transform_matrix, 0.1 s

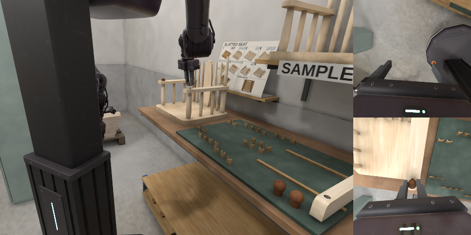R 602 -18 1002, 16 -6 -99, -37 -93 0, 22. L 187 270 758, -1 23 -97, -29 -93 -21, 110. Base. Camera -380 -408 1162, 86 40 -32, 43 -90 3
right matrix: 0.917 -0.365 0.159 0.602 -0.360 -0.931 -0.061 -0.018 0.170 -0.001 -0.985 1.002; gripper: 0.022
left matrix: 0.956 -0.292 -0.007 0.187 -0.282 -0.932 0.227 0.270 -0.073 -0.215 -0.974 0.758; gripper: 0.110
base: 0.000 0.000 0.000

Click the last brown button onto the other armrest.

right matrix: 0.917 -0.365 0.160 0.602 -0.360 -0.931 -0.061 -0.019 0.171 -0.002 -0.985 1.000; gripper: 0.000
left matrix: 0.957 -0.292 -0.007 0.187 -0.282 -0.932 0.228 0.270 -0.073 -0.216 -0.974 0.758
